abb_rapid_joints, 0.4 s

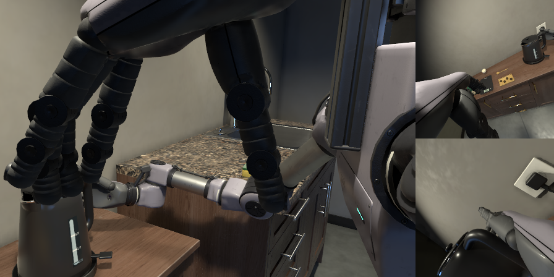R joints 28 26 66 121 -55 2, 649 -264 54, 14 98 16, 99 -15 7, 0, tips 64 96 80, 24 80 105, 5 84 111, -14 78 105, -33 69 91. L joints 45 118 136 -64 76 -139, 251 286 334, 0 0 -100, -100 0 0, 96, tips 15 12 123, 26 -105 124, 5 -106 125, -16 -106 122, -40 -102 103. Torso joints 725. Base. Camera 195 475 408, 18 -95 -24, -98 -19 5
T_ROB_R: MoveAbsJ [27.7,26.4,66.1,121.0,-54.5,2.4], vmax, fine, tool0;
T_ROB_R: g_MoveTo 0.0;
T_ROB_R: Set_thumb [64.4,96.0,80.1];
T_ROB_R: Set_index [24.1,80.3,105.2];
T_ROB_R: Set_middle [5.0,84.3,110.7];
T_ROB_R: Set_ring [-13.9,78.1,105.5];
T_ROB_R: Set_little [-32.9,68.6,90.9];
T_ROB_L: MoveAbsJ [45.3,118.2,136.2,-63.9,76.3,-139.1], vmax, fine, tool0;
T_ROB_L: g_MoveTo 96.0;
T_ROB_L: Set_thumb [15.0,12.0,123.1];
T_ROB_L: Set_index [25.9,-105.4,124.4];
T_ROB_L: Set_middle [5.0,-106.2,125.3];
T_ROB_L: Set_ring [-16.1,-106.4,121.7];
T_ROB_L: Set_little [-39.7,-102.0,103.2];
Set_torso [724.8];
Set_base [0.0,0.0,0.0];

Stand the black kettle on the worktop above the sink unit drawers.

T_ROB_R: MoveAbsJ [24.3,24.4,72.4,118.5,-51.1,4.5], vmax, fine, tool0;
T_ROB_R: Set_thumb [64.7,95.6,80.1];
T_ROB_R: Set_index [22.8,64.9,95.8];
T_ROB_R: Set_middle [5.0,66.7,100.4];
T_ROB_R: Set_ring [-12.6,61.5,95.0];
T_ROB_R: Set_little [-30.3,55.8,81.7];
T_ROB_L: MoveAbsJ [45.4,118.0,136.2,-64.0,76.5,-139.1], vmax, fine, tool0;
Set_base [0.0,-0.3,0.0];
